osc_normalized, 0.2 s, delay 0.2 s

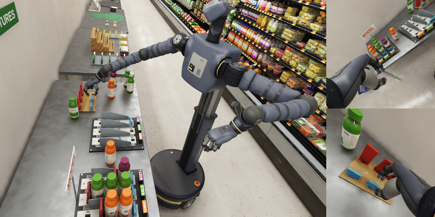R 588 -474 74, 0 -1 -100, 93 -37 0, 31, tips 15 24 124, 24 70 125, 7 70 125, -10 40 65, -21 39 59. L 368 433 318, -1 0 -100, -91 41 1, 18, tips 15 -30 124, 24 -64 125, 6 -63 125, -10 -41 66, -21 -39 59. Base. Camera 944 759 921, -52 -62 -59, -82 54 16

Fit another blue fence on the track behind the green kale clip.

[-0.003, -0.001, -0.098, 0.000, 0.000, 0.000, 0.57, 0.000, 0.000, 0.000, 0.000, 0.000, 0.000, 0.000, 0.000, 0.000, 0.000, 0.000, 0.000, 0.000, 0.000, 0.000, 0.000, 0.000, 0.000, 0.000, 0.000, 0.000, 0.62, 0.000, 0.000, 0.000, 0.000, 0.000, 0.000, 0.000, 0.000, 0.000, 0.000, 0.000, 0.000, 0.000, 0.000, 0.000, 0.000, 0.000, 0.000]
